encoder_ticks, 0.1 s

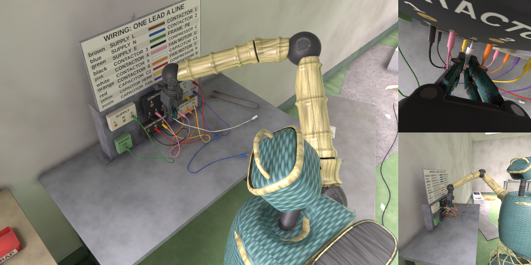R joints 137 26 46 100 -56 -64 47, 769 -96 163, 14 2 -99, 8 -100 0, 10. Torso joints 458. Base. Camera -189 483 1193, 55 -42 -72, -61 -79 0
3606,2347,2571,3182,1410,1324,2581,10,458,0,0,2048

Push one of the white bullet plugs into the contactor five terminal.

3604,2353,2575,3188,1403,1323,2586,1,457,0,0,2048
